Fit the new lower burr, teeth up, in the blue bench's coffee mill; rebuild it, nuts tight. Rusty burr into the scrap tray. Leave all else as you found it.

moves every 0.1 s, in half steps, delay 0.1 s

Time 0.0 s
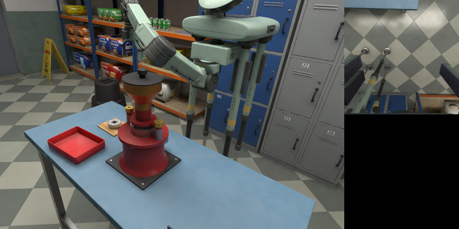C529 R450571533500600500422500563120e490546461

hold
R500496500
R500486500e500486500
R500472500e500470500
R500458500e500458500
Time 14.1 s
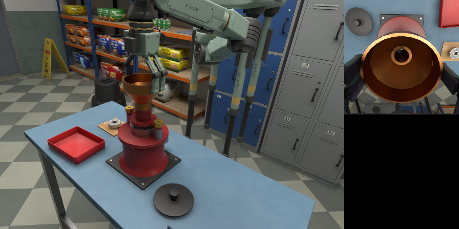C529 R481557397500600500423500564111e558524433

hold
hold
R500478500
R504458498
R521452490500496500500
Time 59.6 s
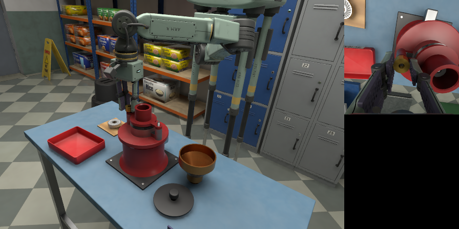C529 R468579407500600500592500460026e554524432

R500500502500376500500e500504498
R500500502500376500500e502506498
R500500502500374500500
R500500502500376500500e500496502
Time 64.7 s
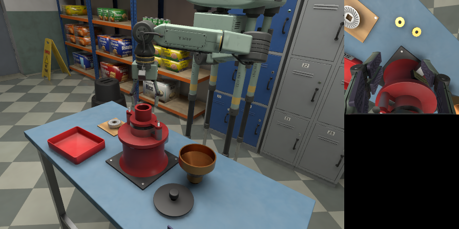C529 R479584430500600500600500493068e568533432

R505426436500542500500
R505444440498536500500
R503464442498530500500
R504480428498532500500
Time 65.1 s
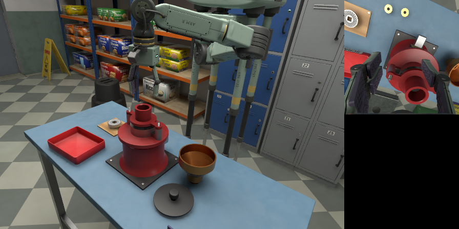C529 R480569417500600501593500464068e566529432

R505490414500538500500e478498496
R504506420500538500500e482492499
R503522438498530500500e488500497
R503540464498518500500
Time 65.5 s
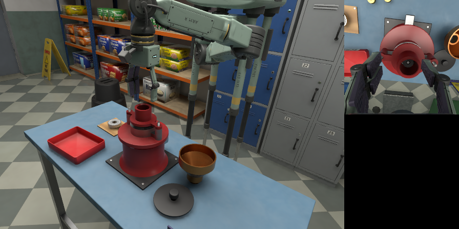C529 R480566402500600501581501442068e562529432

R501552488498506500460
R500544500498500500460
R500526502498500500460
R500510500500500500460
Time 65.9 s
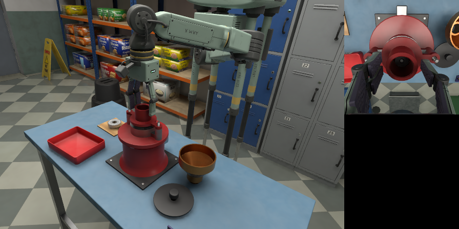C529 R481575397500600500577500436063e562533431

R500504500500500500460
R500502500500500500490
R500502500500500500490
R500502500500500500490
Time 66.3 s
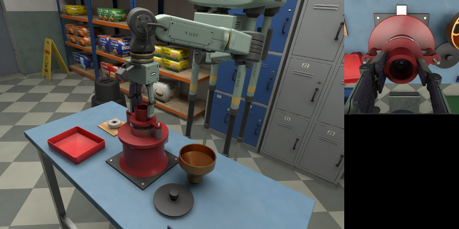C529 R481576397500600500576500436051e562533430

hold
hold
hold
R500474500
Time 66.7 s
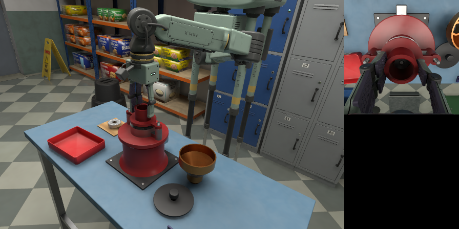C529 R481576397500600500576500436050e562533430

R502448500
R522442506500496500500
R547458512500494500500
R577486514500492500500
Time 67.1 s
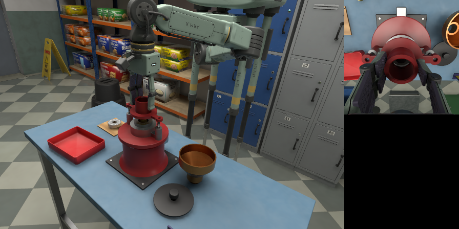C529 R481570397500600500577500436050e563529432

R593508517500492500500
R601528520500490500500
R595542519502490500500
R589554519502490500500
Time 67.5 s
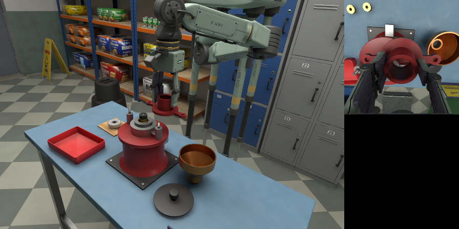C529 R500569401500600499581499441050e581530437

R583562516502490498500
R579566516502490498500
R573568516500490500500
R557580512500490500500
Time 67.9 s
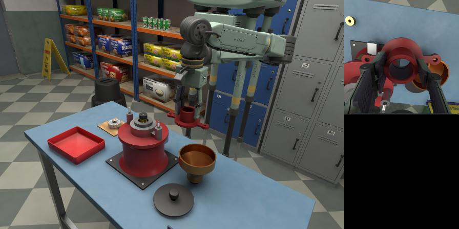C529 R518582405500600500585500447050e597537445

R539592509500492500500e538554521
R522600504502492498500
R514600501500490500500
R508590503500490500500
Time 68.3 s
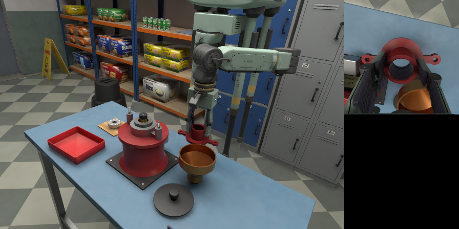C529 R527601407500600500588500453050e606548450

R506572502500494500500
R504548502
R502528500500498500513
R500510500
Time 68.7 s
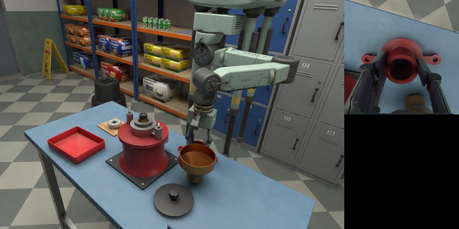C529 R529617407500600501590500457050e608555450

hold
hold
hold
hold
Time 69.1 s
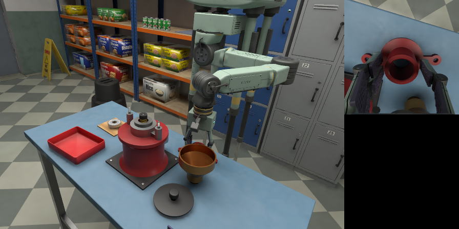C529 R529619407500600501591500458063e608556450

R500484500500500500537
R500466500
R500442500
R500428500
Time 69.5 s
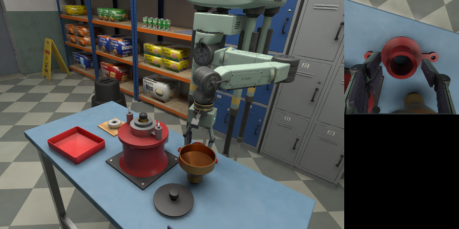C529 R529614407500600500591500458072e608554450

R500418498
R496418498500506500500e492466497
R480420496500534500500e479470486
R460420493500566500500e462472473
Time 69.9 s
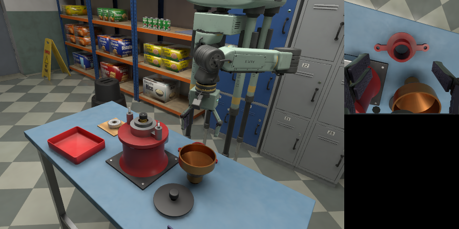C529 R528599407500600500590500456101e607546451

R439422487500586500500e446448468
R427428484500590500500e435444465
R423434484500590500500e427460460
R423444486500584500500e428464466
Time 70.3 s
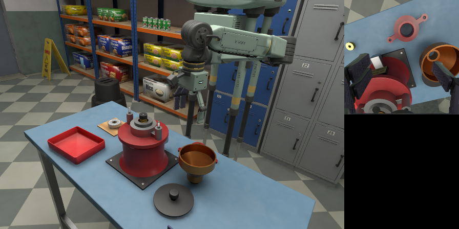C529 R515581404500600500546500411100e597537444

R417460484500584500500e424462470
R413474481500584500500e420480468
R403486478500588500500
R399494478500590502500
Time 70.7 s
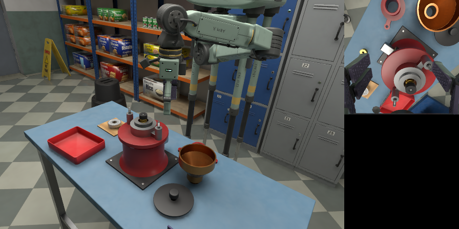C529 R497573401501600501486501401100e580531437

R413508483498580502500
R439524489498564502500
R466550493498538500500
R488572497
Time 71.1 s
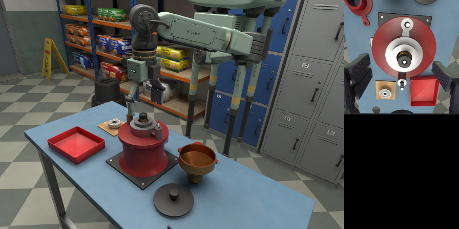C529 R481576397500600500437501422100e563534431

R500570498
R502558500500500502460
R500538500500500502460
R500522500500500500460
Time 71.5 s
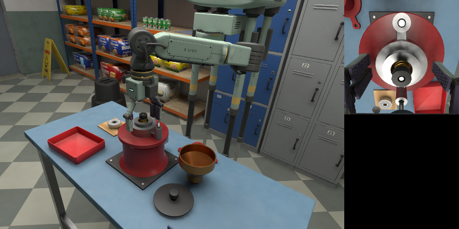C529 R481589397500600500435500424098e564541429

R500510500500500500460
R500502500500500500460
R500502500500500500490
R500502500500500500490
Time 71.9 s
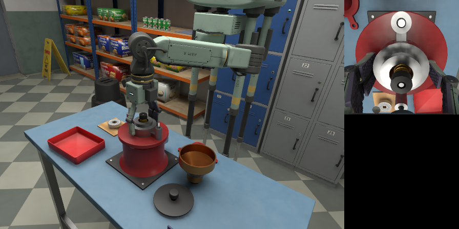C529 R481591397500600500436500424083e564542429

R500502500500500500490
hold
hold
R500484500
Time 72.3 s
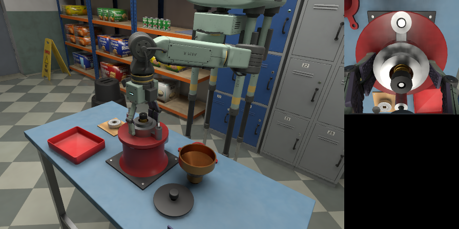C529 R481591397500600500436500424082e564542429

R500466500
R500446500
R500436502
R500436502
